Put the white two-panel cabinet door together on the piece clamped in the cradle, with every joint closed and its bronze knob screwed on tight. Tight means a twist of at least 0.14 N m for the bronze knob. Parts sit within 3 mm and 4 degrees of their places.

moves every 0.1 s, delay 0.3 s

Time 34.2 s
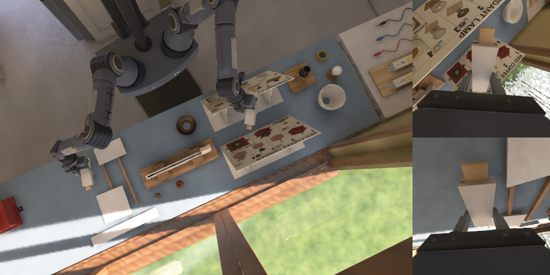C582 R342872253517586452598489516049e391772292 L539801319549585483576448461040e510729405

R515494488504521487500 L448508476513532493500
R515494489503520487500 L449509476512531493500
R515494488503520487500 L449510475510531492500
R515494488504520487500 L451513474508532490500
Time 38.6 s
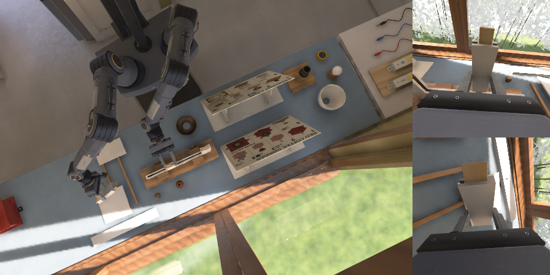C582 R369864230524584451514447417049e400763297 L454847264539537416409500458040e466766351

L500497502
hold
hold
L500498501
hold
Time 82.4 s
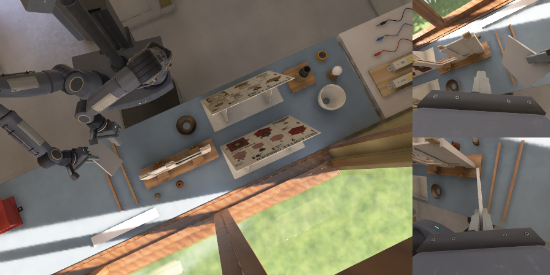C582 R377827272542591505432535435005e306735319 L402811288530586458405532497000e448725343

R559475500492479495500 L513490508504506496500
R559475500493479495500 L513490508503506496500
R558475501493479495500 L513490508503506496500
R556475501492479495500 L512491508503506496500
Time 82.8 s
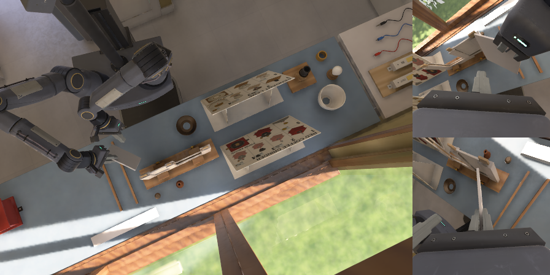C582 R402816272544589510458530414005e314739308 L407807291532586460408538508000e452724347

R558474501492479495500 L511491508503506496500
R558475500492480495500e542517474 L510492507503505496500
R558476500492480494500 L508494505502503497500
R558475500492479493500 L506495504502502498500
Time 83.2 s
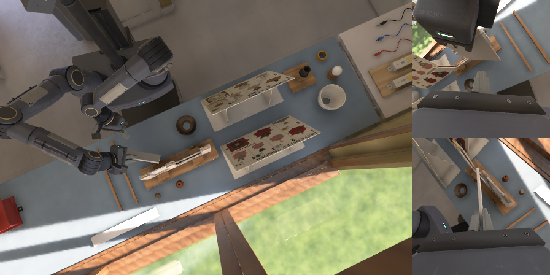C582 R426806272546588515489522403005e329744296 L412803294533586461411543518000e456722352

R556475501492480493500 L505495504502502498500
R557475501492481494500 L505495504501503498500
R551480501493483494500 L505496504501503498500
R541487501494486495500 L505496504501502498500
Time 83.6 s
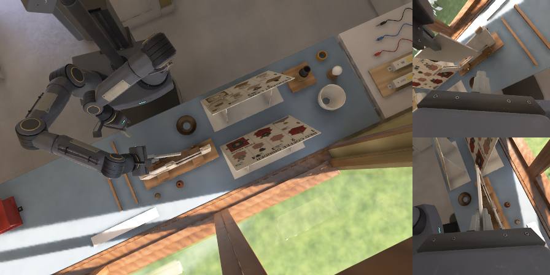C582 R451796272548585520521510403005e350751289 L415801296535586462414545523000e458722354

R524501500496492496500 L502497503501501499500
R508512501498497498500
R499511500
hold
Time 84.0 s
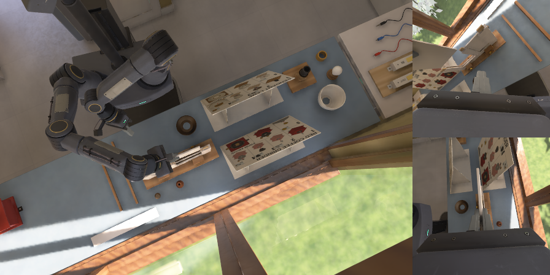C582 R469791272549584523541501409005e369756289 L418800297535586462416547527000e459722356

hold
hold
hold
hold
R499499501 L499500501
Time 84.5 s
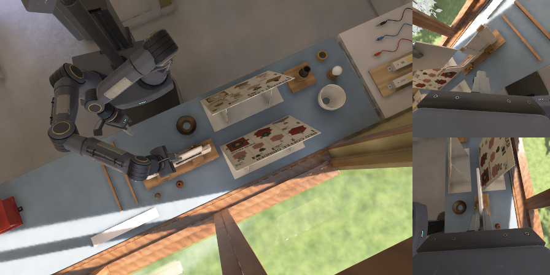C582 R469794272550584523541500409005e368757289 L417800297535586462416547527000e459722356

hold
hold
R499499501
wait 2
R498500503
R498502504
R498503503
R499504502
R499504501
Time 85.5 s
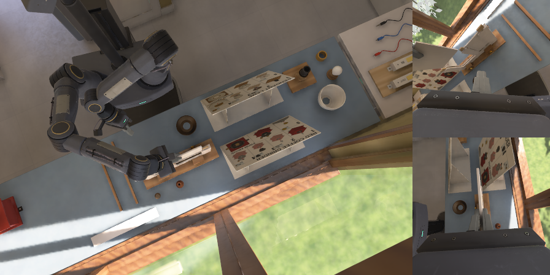C582 R468795273550584522541500409005e367757288 L417800297535586462416547527000e459722356

R499505501
R499505501
R500504501
R500504501
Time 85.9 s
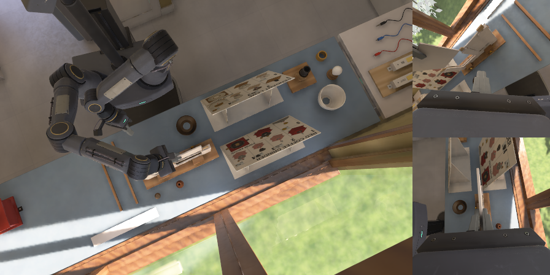C582 R468797273550584523541500409005e366757288 L417800297535586462416547527000e459722356

R499504501
R499504501
R499504501
R500505501
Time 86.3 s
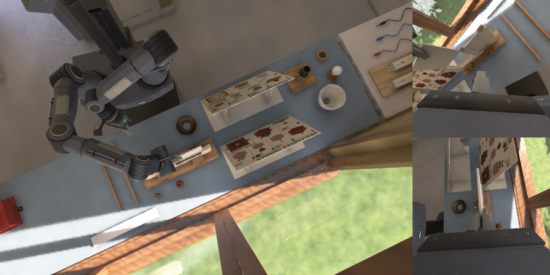C582 R468799273550584523541500409005e366758287 L417800297535586462416547527000e459722356

R500504501
R499504501
R499504501
R499503501
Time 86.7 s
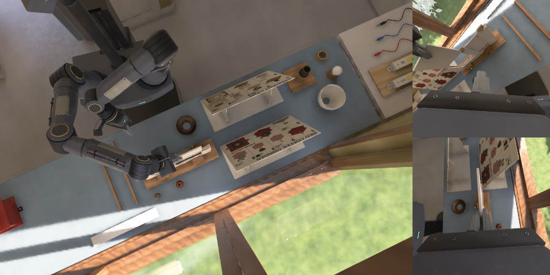C582 R468801273550584523541500409005e366759287 L417800297535586462416547527000e459722356

hold
hold
hold
R499511501e498508495
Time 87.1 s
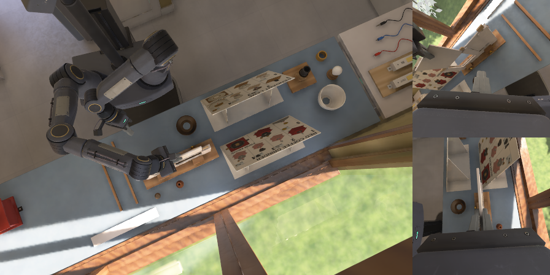C582 R468803273550584523541500409005e365759286 L417800297535586462416547527000e459722356

R499524501
R499533501
R499536501
R499538502
R499538501
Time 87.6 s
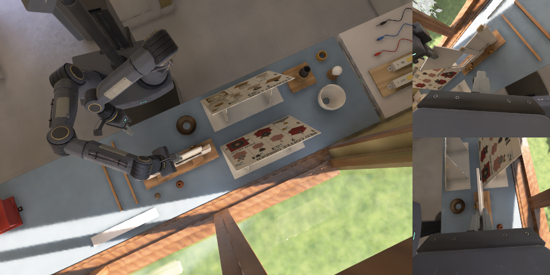C582 R468810273550584523541500409005e364763284 L417800297535586462416547527000e459722356

R499536501
R499533501
R499524501
R499515501
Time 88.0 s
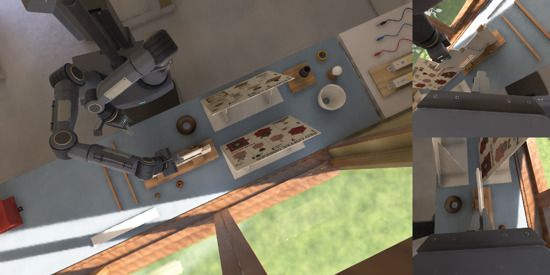C582 R468827273550583523541500409005e364769281 L417800297535586462416547527000e459722356

R499509501
R499508501
R499505501
hold
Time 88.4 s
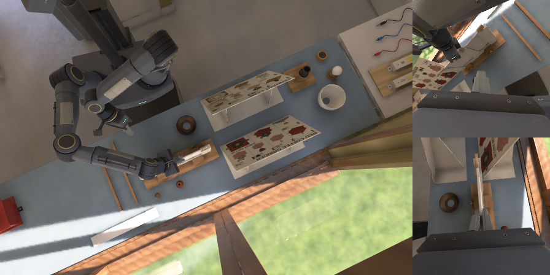C582 R468836273550583523541500409005e364773280 L417800297535586462416547527000e459722356

hold
R500499501
hold
hold
hold
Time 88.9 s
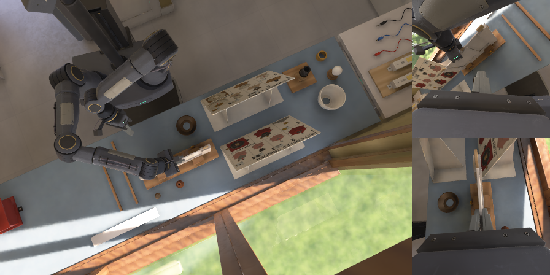C582 R468838273550583523541500409005e364773280 L417800297535586462416547527000e459722356

R499499501500500500540
R499500501500500500540
R500499501500500500540
R500499501500500500540
R500499501500500500540
